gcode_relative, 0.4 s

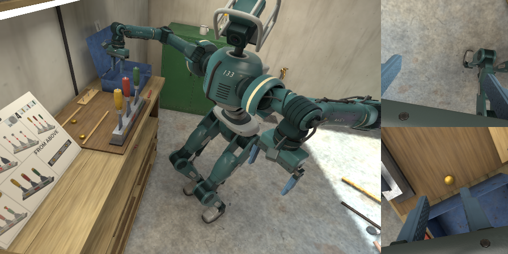R 412 -482 953, 13 9 -99, 57 -82 0, 42. L 310 471 1043, 0 0 -100, 0 -100 0, 110. Base. Camera 755 639 1481, -50 -61 -61, -82 55 13

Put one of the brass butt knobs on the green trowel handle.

T1 G91 G1 X-2.8 Y-5.7 Z-88.2 A-4.1 B5.8 C11.3 S42.2
